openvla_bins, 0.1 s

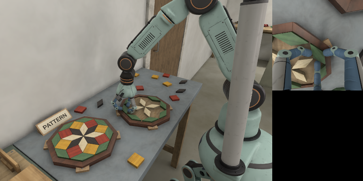R -51 93 856, -6 87 49, -66 -40 63, 32, tips 0 -25 132, 22 12 133, -20 11 132. Base. Camera 525, 3 -87 -49

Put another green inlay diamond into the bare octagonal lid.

128 128 128 128 128 128 57 128 125 129 133 131 131 124 129 129 128 128 128
